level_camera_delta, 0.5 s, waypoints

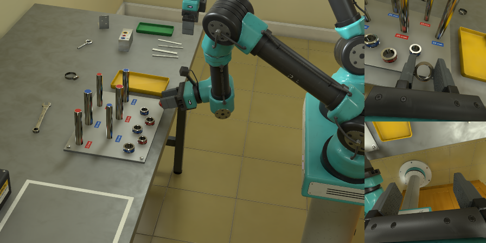R 85 908 1918, 0 100 0, 17 0 99, 94. L 13 1075 1689, -94 34 8, 8 0 100, 34. Camera 1122, 4 57 82, 100 -6 0

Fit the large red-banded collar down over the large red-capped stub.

R500500500 L401387466497495462466
